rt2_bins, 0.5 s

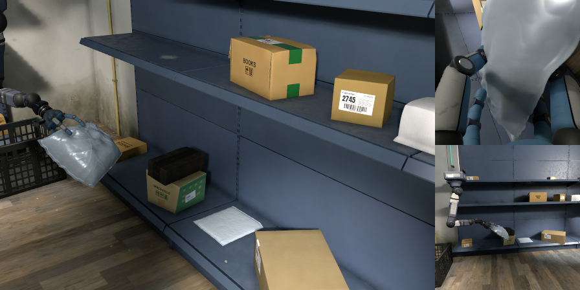R 167 -363 493, 37 -80 -47, 50 59 -63, 75, tips 0 -40 155, 37 25 151, 8 51 154, -62 0 152. Base. Camera -408 -2262 1217, 54 75 -38, 82 -58 1

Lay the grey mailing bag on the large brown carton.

0 128 128 128 128 128 128 152 128 128 128 128 128 128 128 128 128 128 128 128 128 110 128
